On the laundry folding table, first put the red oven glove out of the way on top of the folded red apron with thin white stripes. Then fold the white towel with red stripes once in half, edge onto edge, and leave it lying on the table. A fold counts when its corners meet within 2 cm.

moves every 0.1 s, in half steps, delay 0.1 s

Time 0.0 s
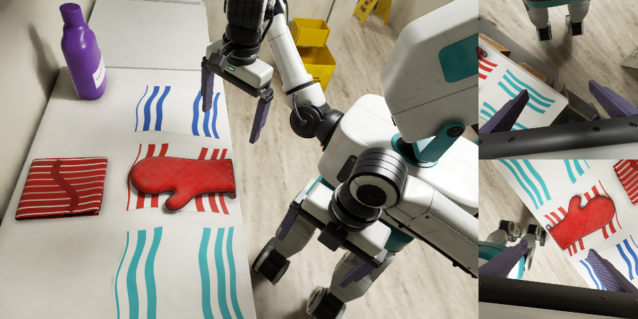C550 R510625378500600500421500561128e526585446 L554642309500600500579500439128e620593277

hold
R498504498500508500500
R493512495500522500493
R487522492500538500500
R481528490500550500489
R478532489500558500500e515484492
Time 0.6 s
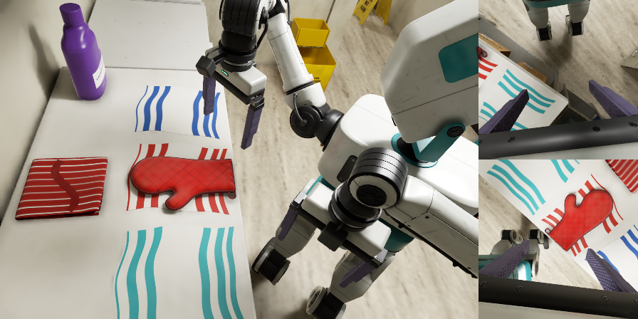C550 R507630376500600500440500580117e527583446 L554642309500600500579500439128e620593277

R480534486500560500496e517480490
R480532486500560500500e499492492
R478532489500560500496e489500493
R478534487498560500500e483508494
R478534487498560502495e485506492
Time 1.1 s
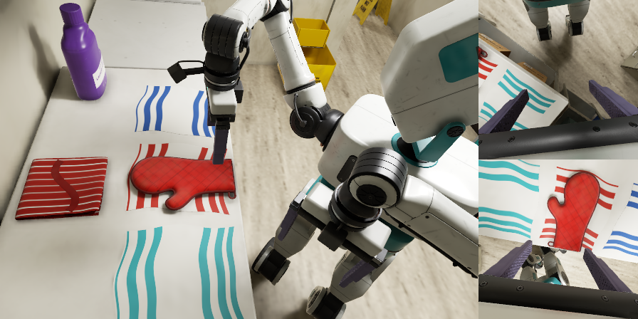C550 R501639373501600500494500600109e526581443 L554642309500600500579500439128e620593277

R478534489500560502500e481506490
R480532488500560500496e482504488
R480532486500560500500e488500487
R478534487500560500496e484504488
R478534487498560500500e488500487
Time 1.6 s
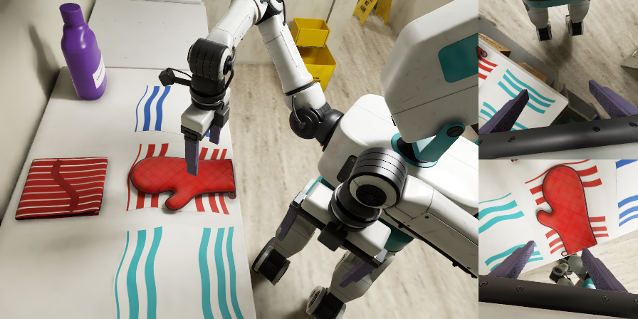C550 R496648369500600501551499586096e522582439 L554642308500600500579500439128e620593277

R478534487498560500495e486502488
R480532488500560502500e484504486
R480532486500560502496
R480532486500560500500e488500481
R478532489500560500496e482506484
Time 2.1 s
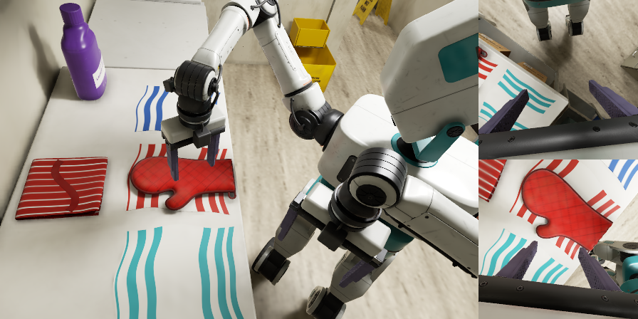C550 R490658366500600501590500544087e518582434 L554642308500600500579500439128e620593277

R478534487498560500500
R478534487498560500496e486502482
R480532486500560500500e482506482
R480534488500560500496e489500477
R478540489500558502500e485506480
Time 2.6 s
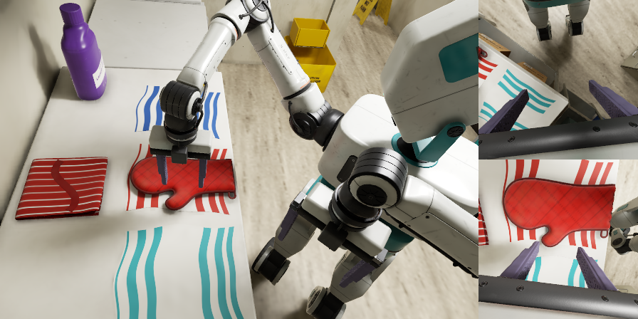C550 R484667362501600500599499487075e514582428 L554642309500600500579500439128e620593277

R480548486500556502500e478514483
R485552490498544500500
R491548495498524500500
R498532498
R500514500500502500500
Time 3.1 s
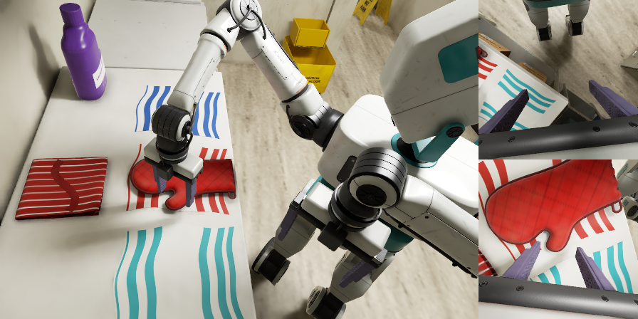C550 R481680360500600500590500456075e509585424 L554642309500600500579500439128e620593277

hold
hold
R500502500
R502514500
R502530498500498500500
R500536498
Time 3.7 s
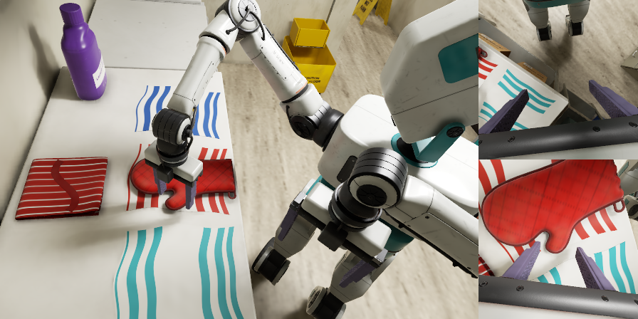C550 R481682360500600500589500455075e508586423 L554642309500600500579500439128e620593277

R500534498
R502528498
R502522500
R500514500
hold
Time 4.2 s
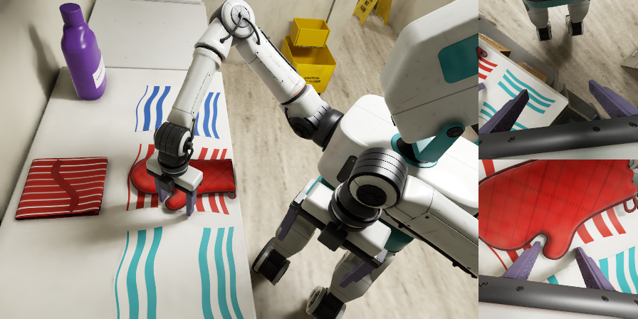C550 R481690360501600500590500456075e506588421 L554642309500600500579500439128e620593277

hold
R500498500500500502485
hold
hold
hold
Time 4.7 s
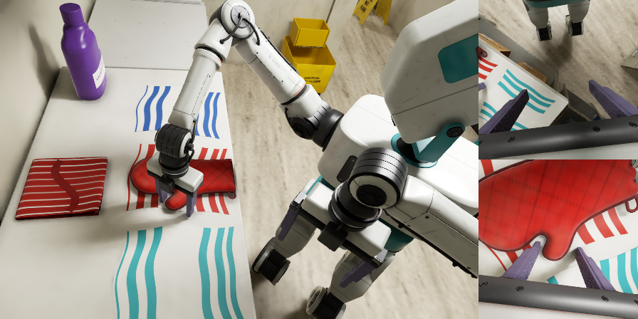C550 R481691360500600500590500456062e506588421 L554642309500600500579500439128e620593277

R500500500500500500480
R500500502
R503500506500500500490
R505500509500500498490
R505500511500500500490
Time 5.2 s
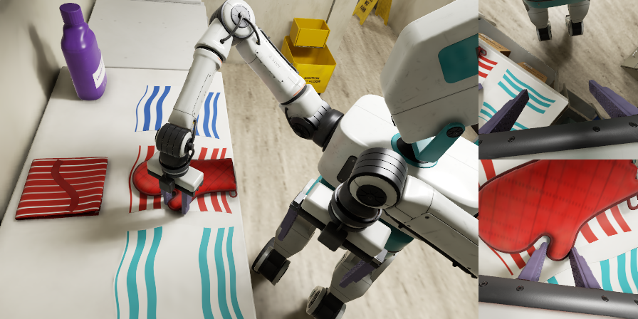C550 R481690361500600500590500456046e507588422 L554642309500600500579500439128e620593277

R503502508500500500500
hold
R500500500
R500500500500500500490
hold
hold
